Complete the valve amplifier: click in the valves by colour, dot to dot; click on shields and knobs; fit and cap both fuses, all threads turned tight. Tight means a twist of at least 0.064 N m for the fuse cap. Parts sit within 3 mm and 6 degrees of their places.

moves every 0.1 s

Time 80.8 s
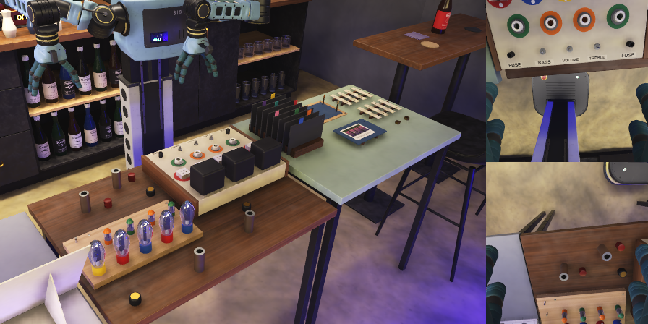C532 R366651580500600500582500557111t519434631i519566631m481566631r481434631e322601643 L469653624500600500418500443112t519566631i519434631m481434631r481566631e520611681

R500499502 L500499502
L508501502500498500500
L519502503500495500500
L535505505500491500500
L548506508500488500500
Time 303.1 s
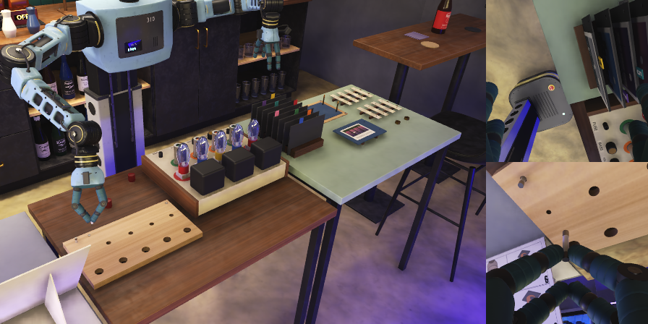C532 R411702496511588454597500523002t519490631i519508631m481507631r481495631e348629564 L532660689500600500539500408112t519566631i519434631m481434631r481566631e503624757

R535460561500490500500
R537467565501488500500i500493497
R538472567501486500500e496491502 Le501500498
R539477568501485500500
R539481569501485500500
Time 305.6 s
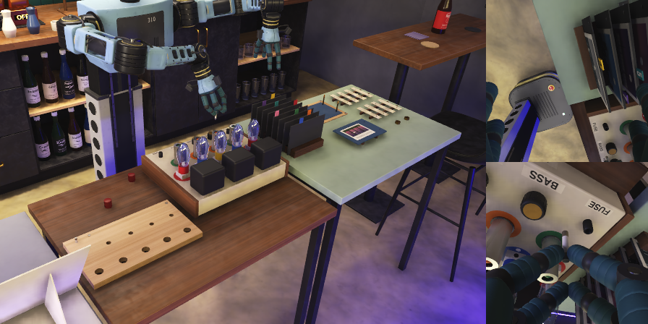C532 R490694642543589483535501594001t519490631i519508631m481508631r481495631e421627589 L533660689500600500539500408112t519566631i519434631m481434631r481566631e504624757

R513520525
R506511511500498499500
hold
hold
hold
hold
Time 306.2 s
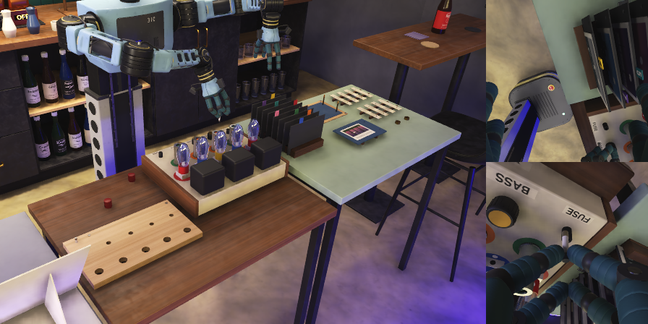C532 R493698646544588484533500594001t519490631i519508631m481508631r481495631e425631594 L533660689500600500539500408112t519566631i519434631m481434631r481566631e504624757

hold
R498499500
R498499499
hold
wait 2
R509501496501500500500
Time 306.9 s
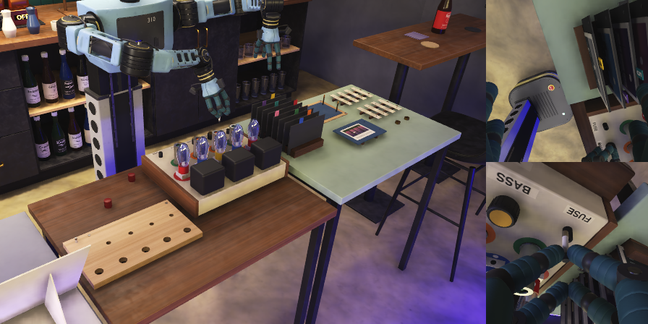C532 R493698646544588484533500594001t519490631i519508631m481508631r481495631e425631594 L533660689500600500539500408112t519566631i519434631m481434631r481566631e504624757

R519504492
R525510490502500500500
R523516491502500500500
R514518494e504508508
R506516497501500500500
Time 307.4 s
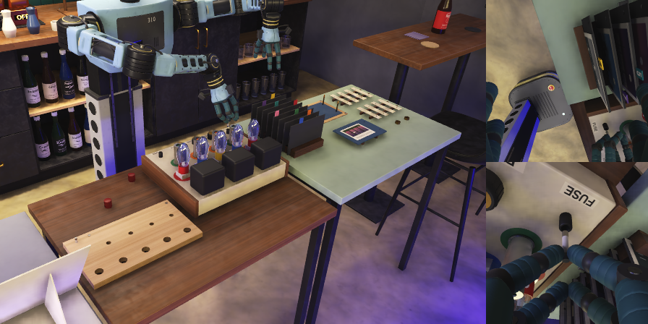C532 R502703643543589486533499594001t519490631i519508631m481508631r481495631e426634597 L533660689500600500539500408112t519566631i519434631m481434631r481566631e504624757

R500513499
R499511500
R499511500
R499510500
R499507500
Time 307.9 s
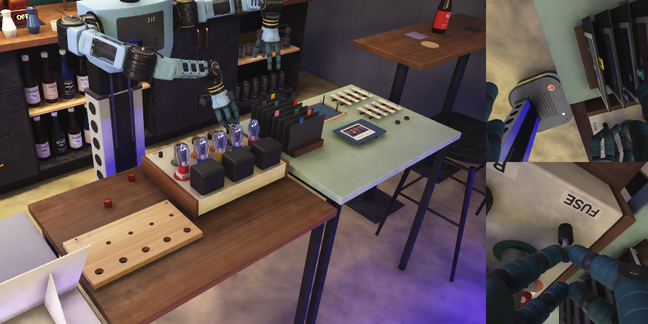C532 R502708643543589487533498594001t519490631i519508631m481508631r481495631e427636598 L533660689500600500539500408112t519566631i519434631m481434631r481566631e504624757

hold
hold
hold
Rt500502500i500495498m500497499r500504499
R499501499t500501500i500498500m500499500r500501500
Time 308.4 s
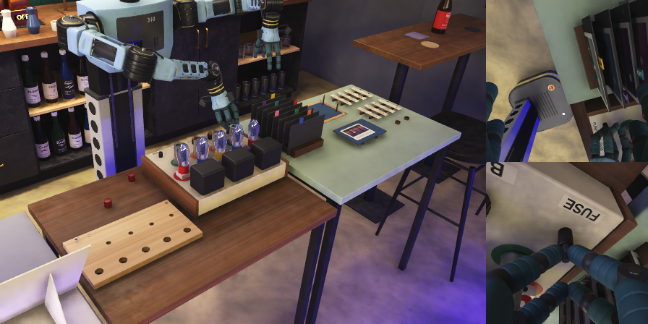C532 R502709643543589487533498594001t519490631i519508631m481508631r481495631e427637598 L532660689500600500539500408112t519566631i519434631m481434631r481566631e504624757

R499502499t500499500i500501500m500501500r500499500
Rt500497500i500503500m500503500r500497500
Rt500495500i500505500m500505500r500495500
R499497500t500491500i500510499m500508500r500489500
R498487500t500495500i500510499m500507500
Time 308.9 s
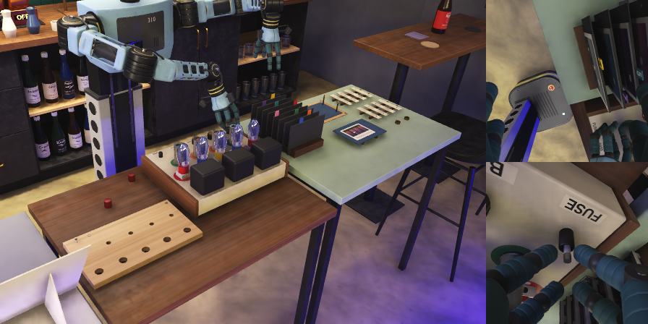C532 R502710643543589487533498594012t519485631i519513631m481512631r481489631e426637598 L533660689500600500539500408112t519566631i519434631m481434631r481566631e504624757

R495474499i500506500m500505500
R481463491500502500500i500501500
R465459480500504501500
R453463465500507501500m500501500e469474458
R447470453500510502500e461477454
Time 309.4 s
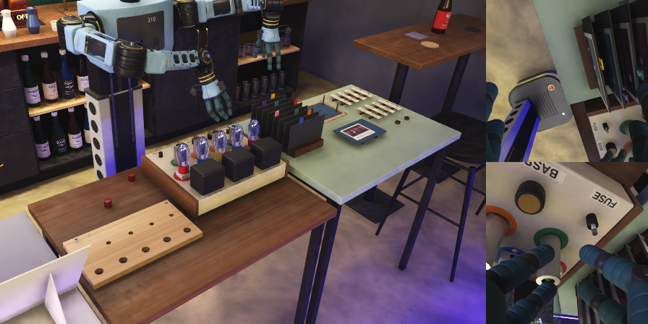C532 R491695635542589485538498593020t519482631i519518631m481517631r481482631e421630588 L533660689500600500539500408112t519566631i519434631m481434631r481566631e504624757

R445479445500513502500e454482456
R445486441501515503500e448487459
R446491439501518503500e446489464
R446495437501519503500
R447497436501520503500
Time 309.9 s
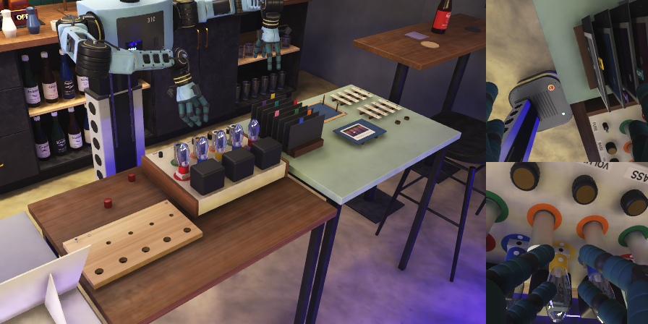C532 R470690608536591477558498581019t519482631i519518631m481518631r481482631e400623570 L533660689500600500539500408112t519566631i519434631m481434631r481566631e504624757

R447500436502520504500
R448502435502520504500
R448504435502520503500e438499490
R449505435501520503500
R449507434502520503500
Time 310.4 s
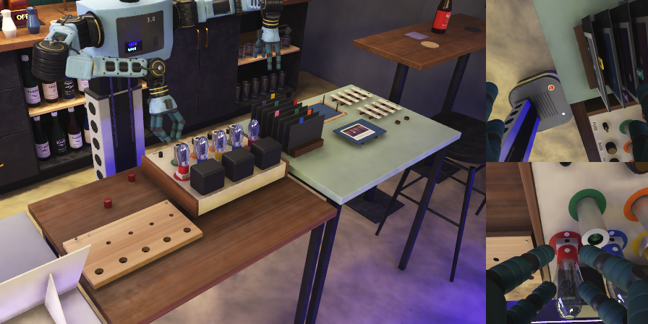C532 R450691580524593471579498562019t519482631i519518631m481518631r481482631e372623562 L533660689500600500539500408112t519566631i519434631m481434631r481566631e503624757

R450508434502520502500
R450510434502520502500
R450512434502520502500
R450513435502520502500e461503510 Le501500498
R451514435502520502500e468501510
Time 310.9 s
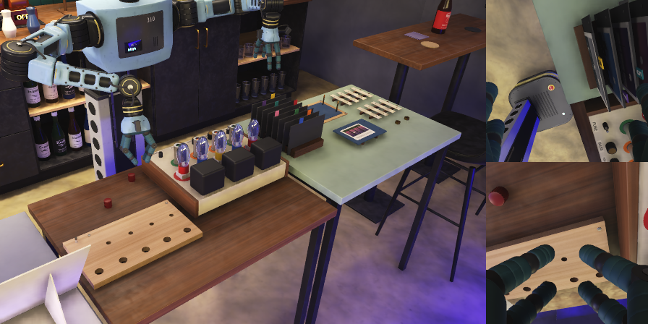C532 R430695551513594470593499537019t519482631i519518631m481518631r481482631e350625563 L532660689500600500539500408112t519566631i519434631m481434631r481566631e504624757

R451516435502520502500
R452518435502520501500
R452521436502520501500
R453523436502519501500
R454526438502518501500
